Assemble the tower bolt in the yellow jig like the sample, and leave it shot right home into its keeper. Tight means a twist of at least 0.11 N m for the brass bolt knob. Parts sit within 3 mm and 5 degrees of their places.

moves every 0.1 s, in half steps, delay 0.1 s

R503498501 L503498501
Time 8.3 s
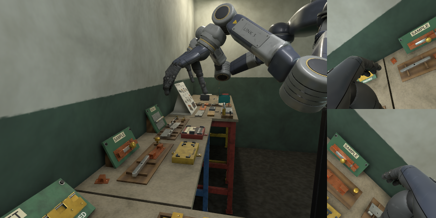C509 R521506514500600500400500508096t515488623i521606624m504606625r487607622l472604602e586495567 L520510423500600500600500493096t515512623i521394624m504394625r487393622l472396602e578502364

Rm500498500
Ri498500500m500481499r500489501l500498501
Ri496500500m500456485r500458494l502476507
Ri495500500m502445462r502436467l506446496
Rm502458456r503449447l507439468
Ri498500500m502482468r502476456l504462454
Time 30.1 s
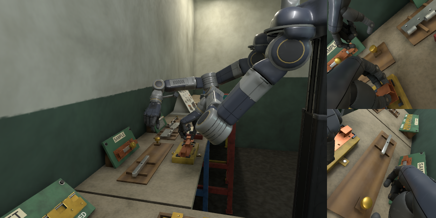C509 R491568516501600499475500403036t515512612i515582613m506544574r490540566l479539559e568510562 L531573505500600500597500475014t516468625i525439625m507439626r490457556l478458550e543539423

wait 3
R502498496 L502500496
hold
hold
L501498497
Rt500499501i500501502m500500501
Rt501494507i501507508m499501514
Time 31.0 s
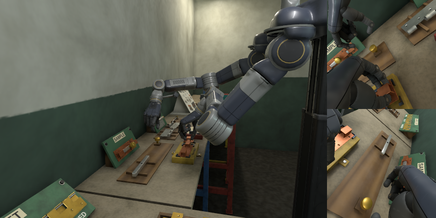C509 R491567515501600499475500403036t515512612i515582613m506543574r490540566l479539559e568510562 L531573505500600500597500474014t516468625i525439625m507439626r490457556l478458550e543539422

Rt503486511i503516512m499517537
Rt497480510i507520509m499540547
Rt499484505i507512504m501555535
Rt499491501i503506500
Rt501496499i503502499m501526501
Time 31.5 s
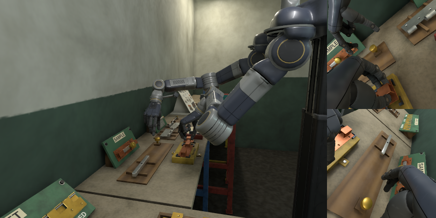C509 R491567515501600499475500403094t515490624i522604625m506594626r490540566l479539559e568510562 L531573505500600500597500474014t516468625i525439625m507439626r490457556l478458550e543539422

Rm501512499
Rm500507500
hold
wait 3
Rt500511502i500497500m500494500 L503502498497502502500
Rt500517502i500491500m500488500 L506506499495502503500
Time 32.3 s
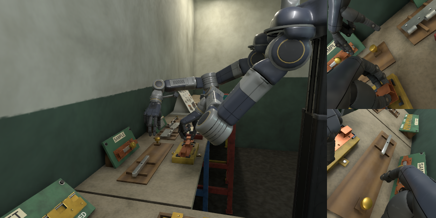C509 R491567515501600499475500403096t515488623i524601626m506606625r490540566l479539559e568510562 L531574505500600500597500474014t516468625i525439625m507439626r490457556l478458550e543539422

Rt499515501m500489500 L506510499495502503500
Rt499510500m500489500 L503512498495500503500t502484495i498508498m499508497
Rt500509500i500493499m500488500 L503512498497500502500t501494499i499503500m500503499
Rt500513500i500490500m500488500 L503508498t500501500i500499500m500499500
Ri500490500m500488500 Lt500502500i500498500m500498500
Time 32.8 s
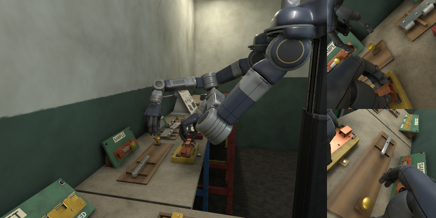C509 R491567515501600499475500403064t515509625i523589626m506588626r490540566l479539559e568510562 L532577505498600496596501473016t516469625i524438626m506438626r490457556l478458550e543540424

Ri500489500m500490500 Lt500503500i500497500m500497500
Rt500502500i500496500m500495500 Lt500504500i500496500m500496500
Rt500501500i500495500m500496500 Lt500506499i500493499m500493499r500502503l500501503
Rt500502499m500498499 Li500495499r500501503
Rt501509498i500495499m500494499r500500498l500500499 Lr500502506l501502506
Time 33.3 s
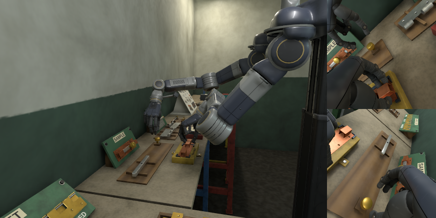C509 R491567515501600499475500403044t515518625i523577626m506576626r490540566l479539559e568510562 L532577505498600496596501473028t516475624i524432625m506432625r490458557l478459552e543540424

Rt500500499i500498500m500499500r500500501l500500501 Lt499501500m500499500r500501503l501501503
Rr500500501 L501488497r500500502
Rt499496501l500500501 L498476497t499501500i499499500m500499500r500500502l500500502
Rt500498501m500501500 L491464489e485486498
L481456476r500500502e480486486
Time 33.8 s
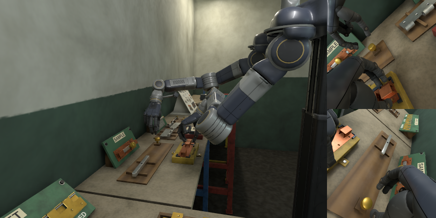C509 R491567515501600499475500403041t515519624i523575626m506574625r490540566l478539560e568510562 L531573504498600496596501473032t515477624i524430625m506429625r490459562l478461557e542538423

R501500497 L465458456r500500502l501500502e485494463
L449470437502498499500r500500502e491500438
L438484423e500504421
L432494417502498499500r500501501l500500501e507506414
L428498414502498499500e515504415
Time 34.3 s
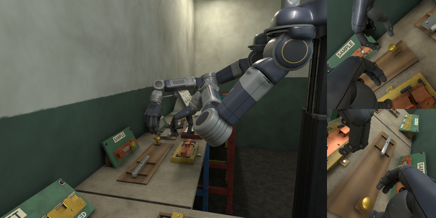C509 R491568515501600499475500403041t515518625i523575626m506575625r490540566l478539560e568510562 L518566489498600497597501474033t515478624i523429625m507429625r490459565l479461559e540538406

L430498416502498499500r500501501e519502422
L430498416e520498428
L430500416502498499500e521496434
L428498414e520492439
L430498416500498500500e518490448
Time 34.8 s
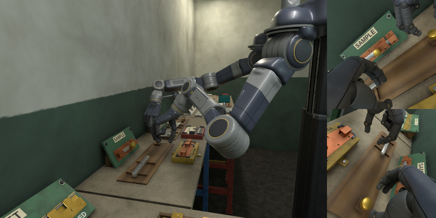C509 R491568515501600499475500403041t515518625i523575626m506575625r490540566l478539560e568510562 L498566466500600499597500476033t515478624i523429625m507429625r490460566l478461560e546538386

L432502420502498499500e515490454
L436506424e514490461
L449512437501498502500e511492472
L462518455501498502500
L479518473
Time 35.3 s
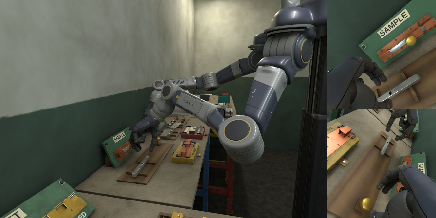C509 R491568515501600500475500403041t515518625i523575626m506575625r490540566l478539560e568510562 L481568446500600500597500477033t515478624i523429625m506429625r490460566l478461560e550536377

L492514486
L498508497
hold
hold
hold
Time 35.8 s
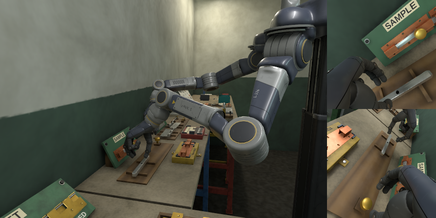C509 R491568515501600500475500403041t515518625i523575626m506575625r490540566l478539560e568510562 L479571444500600500597500477033t515478624i523429625m507429625r490460566l478461560e552536376

hold
hold
L504498502
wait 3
R505504501501500502500 L505506504
R511512503 L505514509
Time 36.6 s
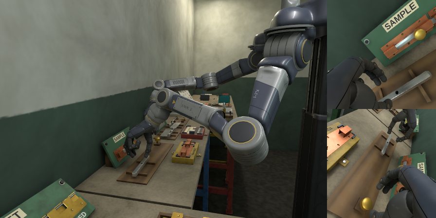C509 R491568515500600500475500403041t515518625i523575626m506575625r490540566l478539560e568511562 L479571444500600500597500477033t515478624i523429625m506429625r490460566l478461560e552537377

R514522504 L506524510
R512532505 L506532510
R508534502 L505536509
R504530500 L503532505500498500500
R503520498 L503522501
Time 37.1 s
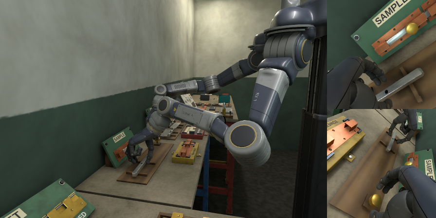C509 R493576516500600500475500403041t515518625i523575626m506575625r490540566l478539560e570515562 L480579447500600500598500478033t515478624i523429625m507429625r490460566l478461560e554540379

R504510500 L502512499
R503504501
hold
R502498499
Rt500505500i500495500m500496500 Lt500497500i500503500m500504500
Rt500506500i500494500m500495500 Lt500496500
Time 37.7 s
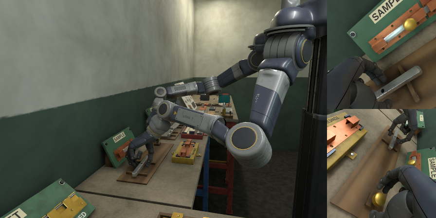C509 R493578516500600500475500403041t515519625i523575626m506575625r490540566l478539560e570516561 L480581447500600500598500478033t515477624i523429625m507429625r490460566l478461560e555540380

Ri500494500m500495500 Li500504500m500505500
Rt500505500i500493500m500495500 Lt500497500i500504500m500505500
Rt500504500i500494500m500495500 Lt500497500m500505500
Rt500505500i500493500m500495500 Li500504500m500505500
Rt500505500i500493500m500495500 Lt500497500i500504500m500505500
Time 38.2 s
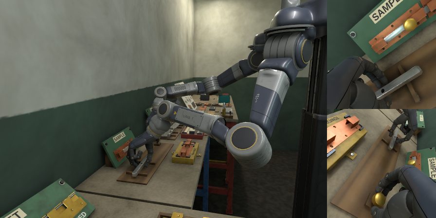C509 R493578516500600500475500403024t515527625i523564626m506566625r490540566l478539560e570516561 L480581447500600500598500478021t515472624i523435625m506437625r490460566l478461560e555540380

Rt500505500i500497499m500495500 Lt500497500m500505500
Rt500500499i500499499m500498500 Lt500497500i500504500m500505500
Rt501509498i499494498m500497499r500500499l501500499 Lt500497500i500504500m500505500
Rt501516495i499490497m500495497r500500497l501500497 Lt500497501m500499500
Rm500494497 Lt500501500i500504500
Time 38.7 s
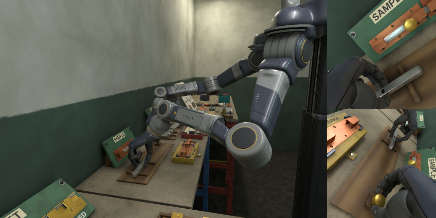C509 R493578516500600500475500403019t515528625i524562626m506563626r490540566l479539559e570516561 L480581447500600500598500478012t515469624i523441625m507443626r490460566l478461560e555540380

Rr500500497l501500497 Li500504500
Rt502514496r500500497l501500497 Lt500495499i500501500m500503499
Rm500493497 Lt501487497i499503498m499507498r500500498l501500498
Rr500500497l500500498 Lt502479494i499506497m499510496r500500497
Rr500500497l500500498 Lt502479493i498509497m499509496l501500497
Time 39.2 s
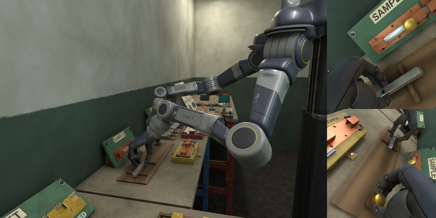C509 R493578516500600500475500403018t515529624i525561626m506563625r490540561l479539555e570516561 L480581447500600500598500478010t515468624i523443625m506443625r490460565l479461559e555540380

Lm500510495r500500497
Rt503515496r500501498l500501498 Li498509496r500500497l501500497
Li499509496
Lr500500497l500500498
Rr500501499l500501499 Ll500500498
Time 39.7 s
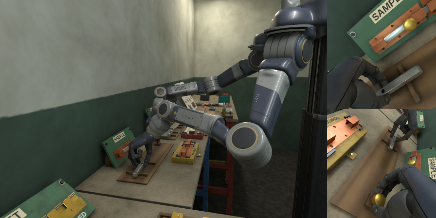C509 R493578516500600500475500403018t515529624i525561626m507563625r490540558l479540552e570516561 L480581447500600500598500478009t515467624i523443625m507443625r490460561l479461555e555540380

R503494501 L503494501
R503488501 L504488500r500499498l500499498e491490496
R503480498r499501499l500501499 L506474499
R506470499501498502500 L514462496
R521464497501486502500e498480513 L535458493500502500500r500499498l500499499
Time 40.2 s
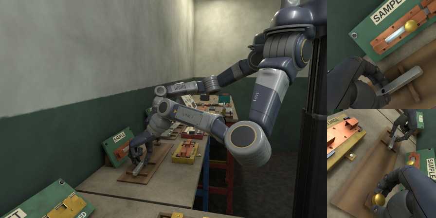C509 R494575516500600500475500403018t515529624i525561626m507563625r490542557l478542551e571514562 L481578447500600500598500478009t515467624i524443625m507443625r490460558l479460552e554539378

R538460494500472500500r500502499 L558462489
R561462489500454500500t502517495i497490497m499493497 L580474483500504500500e551516479
R578466486500440500500t503519494i497489497m499492497 L594486479i498508497r500498499l500499499e568520478
R585472487500436500500t503521493i497488496m499491496 L595498481e577518480
R579476488501440497500 L588508483499504498500e574512480
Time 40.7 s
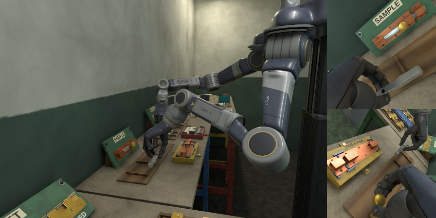C509 R508565514499600500514501401018t516529624i524561626m506563625r490543556l478542551e573510567 L500571442499600500597500476009t515467624i523443625m507443625r490458556l478458551e570544373

R559482490501456497500i498487496 L571516486e558502477
R538490494499472498500 L549524489
R520494498499486498500 L529522494
L515516498
L507506500
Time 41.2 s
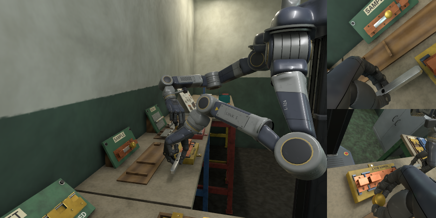C509 R519562512500600500543500409017t516530624i524561626m505563625r490543556l478542551e573509567 L514576440500600499597500474009t515467624i523443625m507443625r490457556l478458551e580543368

R502500499500500500500 L504500500
hold
hold
L503500501502502499500
L502502503
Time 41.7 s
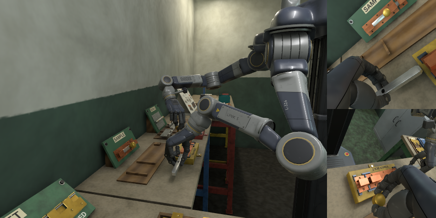C509 R519562512500600500543500410017t516530624i524561626m505563625r490543556l478542551e573509567 L514577440501600500596499474009t515467624i523443625m507443625r490457556l478458551e581543368

L502502508502502499500
L506500515
L509500520
L511498526
L510498533
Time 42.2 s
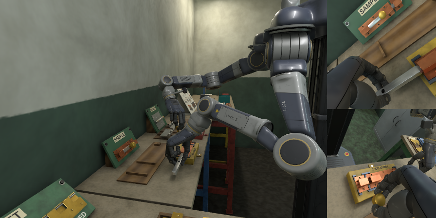C509 R519562512500600500543500410017t516530624i524561626m505563625r490543556l478542551e573509567 L515578445501600501596499473009t515467624i523443625m507443625r490457556l478458551e580545371

L512498540
L514496543
L514496543
L512498532
Rt502520493m500492497 L510500522t501485495i499506498m499508496
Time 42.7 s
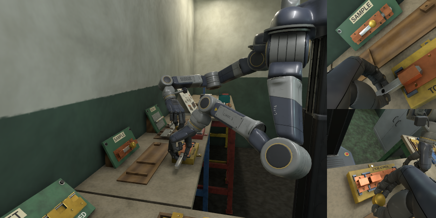C509 R519562512500600500543500410017t516530624i524561626m505563625r490543556l478542551e573509567 L518578455501600500596499473009t515467624i523443625m507443625r490457556l478458551e577550381

Lt500495499i500502500m499503499
L504498502t500501500i500499500m500499500
Lt500502500i500498500m500498500
Lt500503500i500497500m501497500
Lt500504500i500496500m500496500
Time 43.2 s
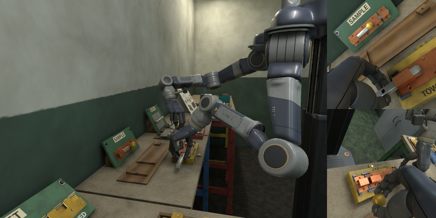C509 R519562512500600500543500410017t515530624i524561626m506563625r490543556l478542551e573509567 L519578457501600501596499473014t515470625i523440625m507441625r490457556l478458551e577550382

Lt500505500i500494500m500493500r500502504l501502504
Lt500503500i500495500m499494500r500501504l500501503
Li500496500r500502507l501502506
Ll500501503
Lr499500504l500500503
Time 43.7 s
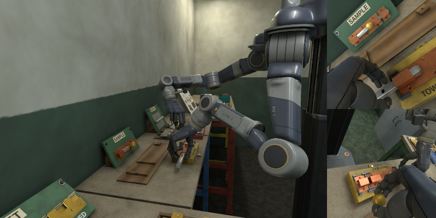C509 R519562512500600500543500410017t515530624i524561626m506563625r490543556l478542551e573509567 L519578457501600501596499473025t515474625i523434625m507434625r490459562l479460556e577550382

Lr500500502l500500502
Lr500500502
hold
Lr500500502l500500501
L500500496
L498500485
L493498469
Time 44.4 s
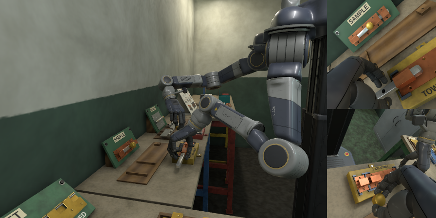C509 R519562512500600500543500410017t515530624i524561626m506563625r490543556l478542551e573509567 L518578456501600501596499473025t515474625i523433625m507434625r490459566l478460559e577550381

L486498445l501501501
L481500425
L482500415
L486498418
L498500434
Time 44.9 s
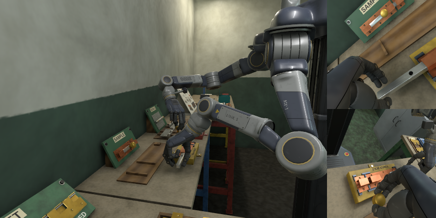C509 R519562512500600500543500410017t515530624i524561626m506563625r490543556l478542551e573509567 L514578436501600501596499473025t515474625i523433625m507434625r490459566l479461560e582540364

L511500452e523464456
L520500474e510468466
L523500496e500480481
L520500518
L516500535
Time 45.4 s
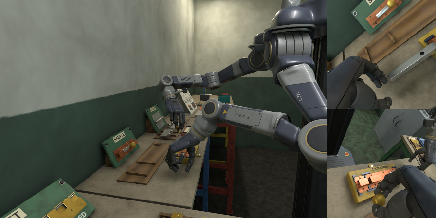C509 R519562512500600500543500410017t515530624i524561626m506563625r490543556l478542551e573509567 L518578431501600501596499473025t515474625i523433625m507434625r490459566l479461560e585534357

L514498547
Rt502520494i498486495 L515498554i501500500
L517500557
L519500556
L517498553
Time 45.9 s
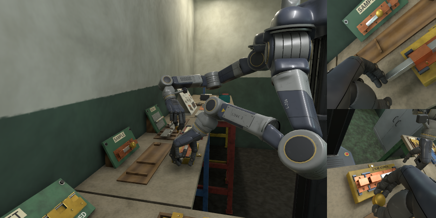C509 R519562512500600500543500410017t515529624i525560626m506563625r490543556l478542551e573509567 L522578445501600501596499473025t515474625i524434625m507434625r490459566l479461560e580543368

L515498549
L512500540i500499501
L508500525
L505500513
hold
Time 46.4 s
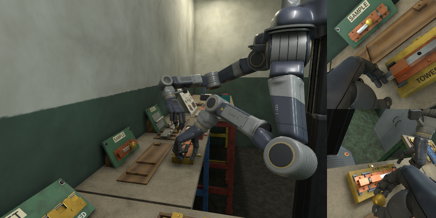C509 R519562512500600500543500410017t515530624i525560626m506563625r490543556l478542551e573509567 L524578455501600500596499473025t515474625i524433626m507434625r490459566l479461560e578548377

L502498499
Li500500499
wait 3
L501500497
hold
hold
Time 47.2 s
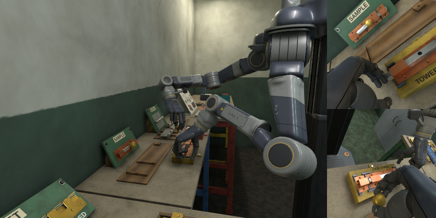C509 R519562512500600500543500410017t515530624i525560626m506563625r490543556l478542551e573509567 L524578454501600501596499473025t515474625i524433625m507434625r490459566l479461560e578548377

hold
R503498494500490500500 L499498491
R506498487500476500500 L497494479
R509500476501458502500t504520494i496487495 L491482457
R510502466501442502500 L488470437
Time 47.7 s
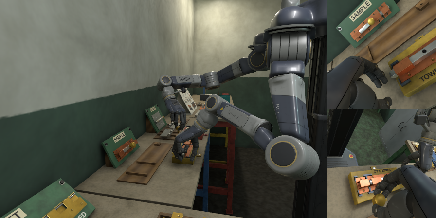C509 R520562509500600500558500419017t515529624i524560626m506563625r490543556l478542551e568508564 L522576450501600500596499473025t515474625i524433625m507434625r490459566l479461560e579545372

R512502458502428499500e439478443 L486456422
R514502452502418499500e434472432 L484446414
R515502451500414500500e442480425 L484440410500498500500
R517502450500414500500e445470423 L485438411499498503500
R516504453500414500500e451460425 L486442418
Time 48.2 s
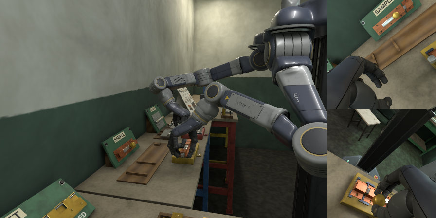C509 R523563496500600500598500481017t515529624i523560626m505562625r490543556l478542551e553502546 L518562426500600501596500474025t515474625i524433625m507434625r490459566l479461560e585533356

R515502454500416500500e458456425 L487450427
R515504454500420500500e467464424 L490462448e518476480
R515506454500424500500e475478431 L495476468e511488491
R514508461500440500500e484492442 L499488487500498500500
R514508469500458500500e491498457 L501496497
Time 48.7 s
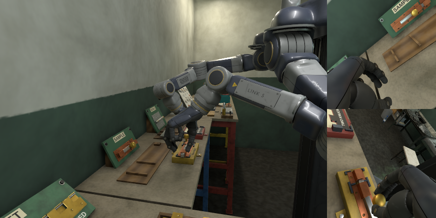C509 R527565484500600501586500551017t515529624i523560626m505562625r490543556l478542551e545494527 L515553413500600501597500474025t515474625i524433625m507434625r490459566l479461560e590527350

R510508478500476500500
R506508487500490500500
R504504495
hold
R503498501498500501500t502521493m501493497
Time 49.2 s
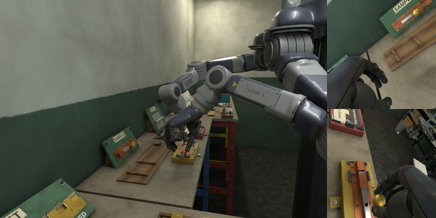C509 R528567480500600501580499560017t515529624i523560626m505562625r490543556l478542551e544495523 L515553413500600501597500474025t515474625i524433625m507434625r490459566l479461560e590527350

hold
hold
hold
hold
R502498503 L504498502
hold
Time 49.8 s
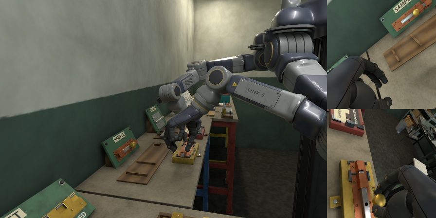C509 R528567480500600500580500561018t515529624i523560626m506563625r490543556l478542551e544495523 L515553413500600501597500474025t515474625i524433625m507434625r490459566l479461560e590527350

R502500503
hold
hold
hold
R501498502
R499500503
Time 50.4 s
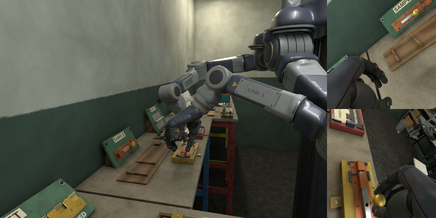C509 R528567481500600500580500561018t515529624i523560626m506563625r490543556l478542551e544495523 L515553413500600501597500474025t515474625i524433625m507434625r490459566l479461560e590527351

R495502503
R490504503
R493504504
R495506503
R499508503500500500500
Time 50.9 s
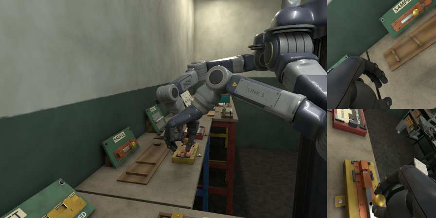C509 R525569481500600500580500561018t515529624i523560626m506563625r490543556l478542551e544495522 L515553413500600501597500474025t515474625i524433625m507434625r490459566l479461560e590527351

R501508502
hold
R503502501
hold
hold
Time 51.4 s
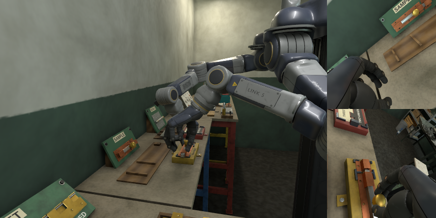C509 R525570481500600500580500561018t514529624i523560626m507563625r490543556l478542551e544496522 L515553413500600501597500474025t515474625i524433625m507434625r490459566l479461560e590527351

R504500500500512500500
R506500499500530500500
R506500499500564500500t504521493i499488495e508516525
R504500500498596501500e512518548
R504500500498610501500
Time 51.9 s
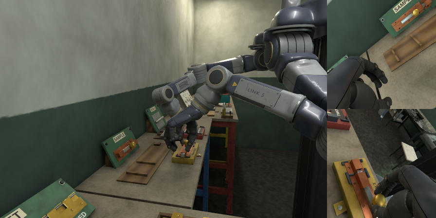C509 R526570481500600500598500519017t515529624i524560625m507563625r490543556l478542551e546499528 L515553413500600501597500474025t515474625i524433625m507434625r490459566l479461560e590527351

R504500500500612500500e531530579
R503500501500614500500e539526589 L504498502
R502500499500614500500
R502500499498612501500e560524594
R501500502498612501500
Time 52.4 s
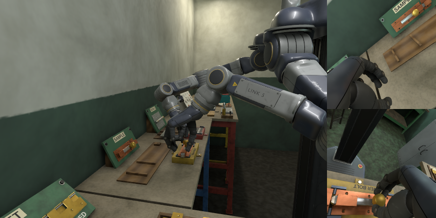C509 R526570480500600501563501423017t515529624i525560625m507563625r490543556l478542551e558506552 L515553414500600501597500474025t515474625i524433625m507434625r490459566l479461560e590527351

R501500502500612500500e570512579
R501500502500608500500
R501500502498594501500e548490550
R499500503500582500500t505520494i497487496m499491497
R501500502500576500500e528504520
